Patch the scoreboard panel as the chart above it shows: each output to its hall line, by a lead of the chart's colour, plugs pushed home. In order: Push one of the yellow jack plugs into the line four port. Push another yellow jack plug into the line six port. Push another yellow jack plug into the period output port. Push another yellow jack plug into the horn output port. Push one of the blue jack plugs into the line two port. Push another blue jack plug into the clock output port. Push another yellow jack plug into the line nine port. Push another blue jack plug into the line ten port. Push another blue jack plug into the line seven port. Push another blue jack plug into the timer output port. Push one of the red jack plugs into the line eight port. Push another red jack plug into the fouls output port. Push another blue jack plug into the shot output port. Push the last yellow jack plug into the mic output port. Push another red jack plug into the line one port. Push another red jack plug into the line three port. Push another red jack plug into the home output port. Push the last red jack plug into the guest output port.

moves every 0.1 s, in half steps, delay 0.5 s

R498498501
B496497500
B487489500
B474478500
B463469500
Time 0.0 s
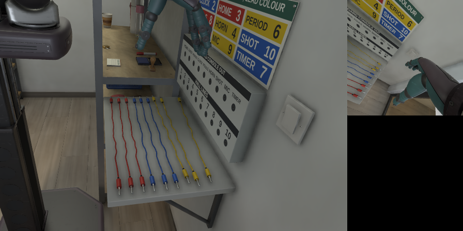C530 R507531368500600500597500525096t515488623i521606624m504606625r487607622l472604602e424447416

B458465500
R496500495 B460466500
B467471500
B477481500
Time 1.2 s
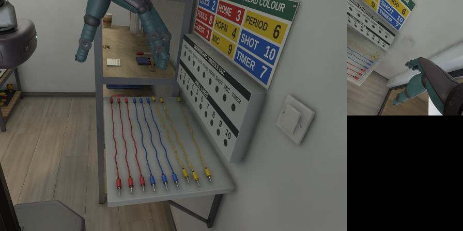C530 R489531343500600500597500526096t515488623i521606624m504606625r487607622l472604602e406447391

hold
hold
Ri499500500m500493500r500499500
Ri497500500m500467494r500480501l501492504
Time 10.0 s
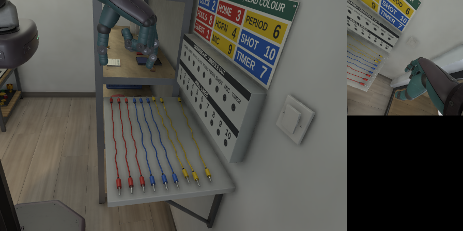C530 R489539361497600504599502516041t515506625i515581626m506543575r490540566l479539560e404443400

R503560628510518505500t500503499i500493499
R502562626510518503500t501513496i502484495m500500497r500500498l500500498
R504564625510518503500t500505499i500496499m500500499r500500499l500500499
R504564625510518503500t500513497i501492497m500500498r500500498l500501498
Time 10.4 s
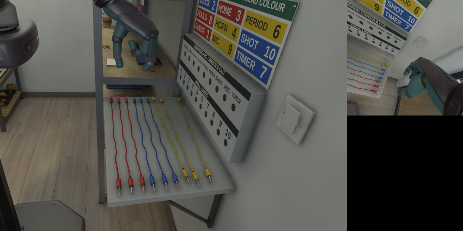C530 R489549383495599509600504506024t515517625i515570626m506543574r490540566l479539560e403441406

R504564625510518503500t501517495i502488495m500500497r500500497l501500497
R504564625510518503500t500496502i499508502m500500502r500500501l500500501
R504564625511518502500m500500502
R506566624511518502500t499489503r500500502l500500502
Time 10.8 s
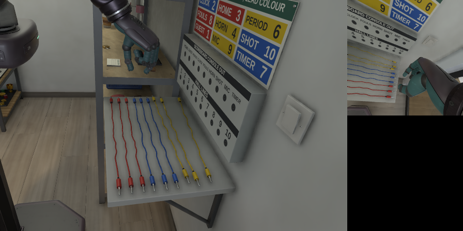C530 R490559405494599515600507495007t516529623i516557623m506543573r490540565l479539559e408442409

R505566623511516500500i499505501m500500501r500500501
R507568622513516499500
R507568622512514497500t500499500
R509570621514514497500e608588501
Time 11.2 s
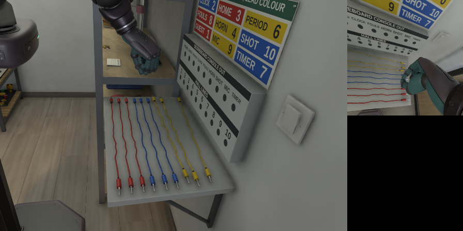C530 R491570426494598522598509485000t516535623i516557623m506543573r490540564l479539558e418446409

R509570621512514497500e605594515
R509570621514514497500e600600530
R508570619514514497500e591600546
R506572620514514497500e585604557
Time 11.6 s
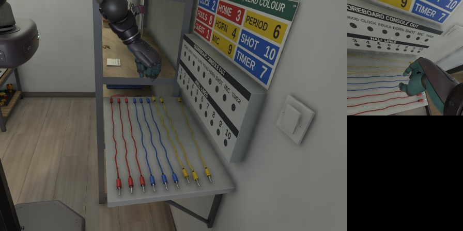C530 R493582447496596528596511476012t515528624i515566625m506543574r490540566l479539559e435456407

R508574619513512495500e575608565
R508574619512510493500e566612571
R511576616513508490500
R511576616513508489500
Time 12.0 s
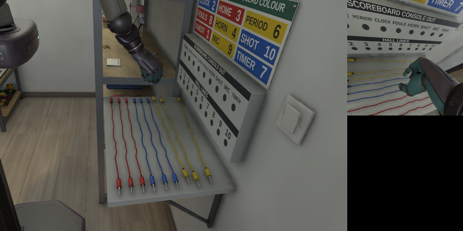C530 R495594468500594535594512469012t515527624i515566625m506543574r490540566l479539559e452472411

R511578616515508488500
R511576616515506488500
R512576613515506488500
R514576613515506488500e502614583
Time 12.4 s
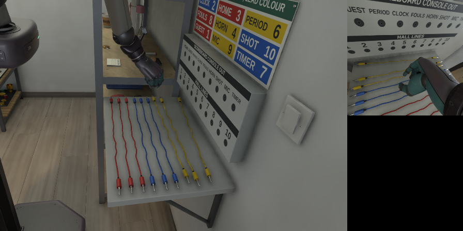C530 R497606489505591542592512464012t515527624i515566625m506543574r490540566l479539559e463490423

R519574609515506488500e493616582
R532568597513506489500
R545560583512504487500
R563550563512502487500
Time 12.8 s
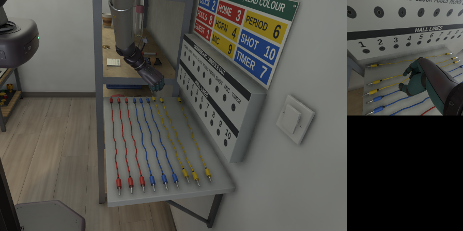C530 R499619509513586549592509461012t515527624i515566625m506543574r490540566l479539559e468509437

R575544550510500487500
R578536536508500488500
R574528529506500489500
R559518520505500491500
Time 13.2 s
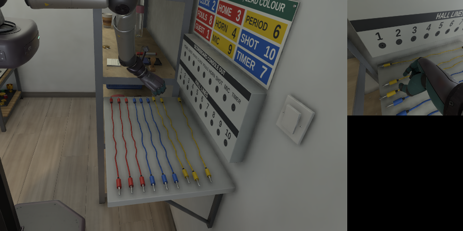C530 R504632528520582554591506458012t515527624i515566625m506543574r490540566l479539559e466527450

R543510511504500494500
R523504504
hold
R502498499
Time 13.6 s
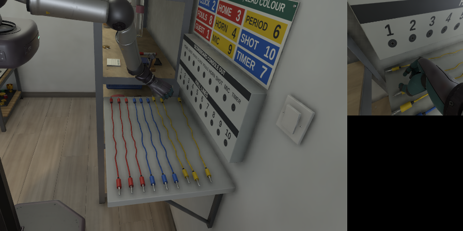C530 R516640537526577559591502458012t515527624i515566625m506543574r490540566l479539559e463539457

hold
hold
hold
hold
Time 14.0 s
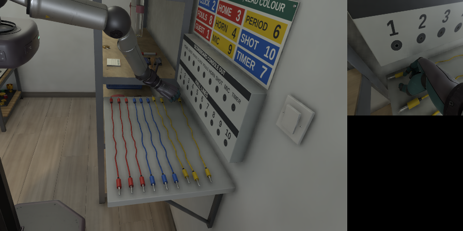C530 R523642539528575560591500458012t515527624i515566625m506543574r490540566l479539559e461543459

hold
R499496496
hold
R499496496
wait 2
R509498505
R518502512
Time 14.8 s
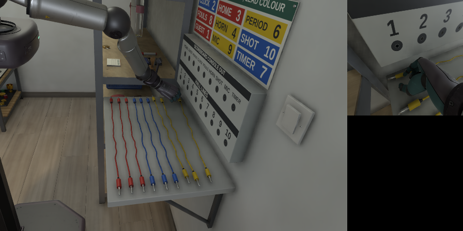C530 R523642539528575560591500458012t515527624i515566625m506543574r490540566l479539559e461543459

R528504521
R531506524
R526506522
R526504516
R516508509
R514508503
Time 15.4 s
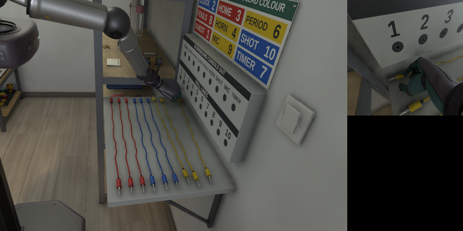C530 R525642541528575560591500458012t515527624i515566625m506543574r490540566l479539559e460545461

R504510499498496501500
R496512495498494501500
R491508493496484501500
R490504491494474500500
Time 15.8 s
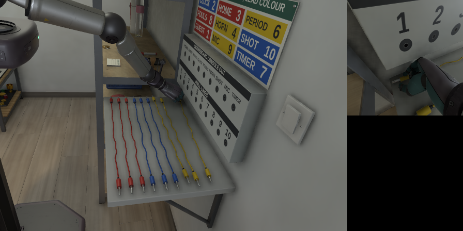C530 R529645545529574561590500457012t515527624i515566625m506543574r490540566l479539559e456551465

R487498488492464501500
R487496488492456501500
R486496486490454502500
R486498486490452502500
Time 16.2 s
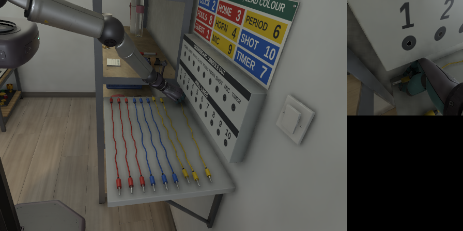C530 R530647545528574561591500459012t515527624i515566625m506543574r490540566l479539559e455552465

R485498489490452502500
R487498488490454502500
R487496490493460503500
R490496491494470502500
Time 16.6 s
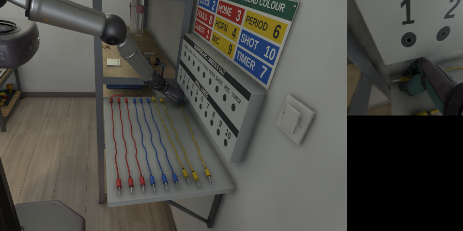C530 R528647544514577562598499479012t515527624i515566625m506543574r490540566l479539559e459548460

R493496494498482501500
hold
hold
hold
